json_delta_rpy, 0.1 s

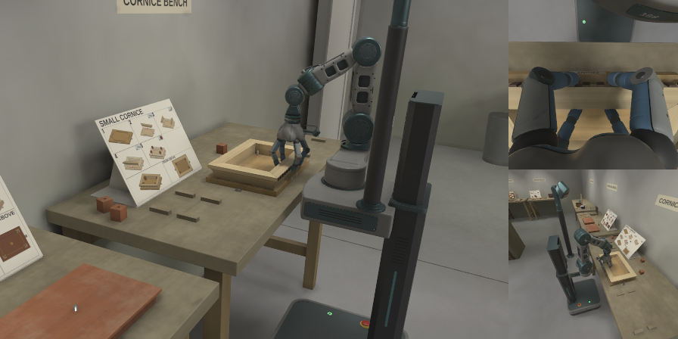R 296 -98 68, 1 1 -100, 70 71 1, 71, tips 0 -45 156, 45 0 156, 0 44 156, -44 0 156. Base. Camera -207 1495 642, 35 -87 -34, -92 -39 5

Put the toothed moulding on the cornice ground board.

{"arm": {"grip": 0.47, "thumb": {"thumb_x": 0.0, "thumb_y": -2.2, "thumb_z": 0.0}, "index": {"index_x": 2.2, "index_y": 0.0, "index_z": 0.0}, "middle": {"middle_x": 0.0, "middle_y": 2.6, "middle_z": 0.0}, "ring": {"ring_x": -2.5, "ring_y": 0.0, "ring_z": 0.0}}}
